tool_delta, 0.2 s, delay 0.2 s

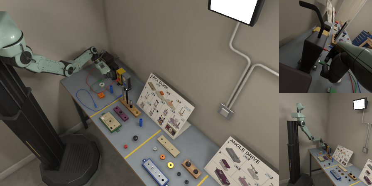R -260 1322 1275, 18 98 6, 58 -6 -81, 2, tips 23 40 129, 24 67 131, 8 55 75, -14 52 67. Base. Camera 1379, 0 77 64, 100 0 0

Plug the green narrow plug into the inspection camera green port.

R508500502500500500498t501510495i502490494m500500499r500500499 B500500500
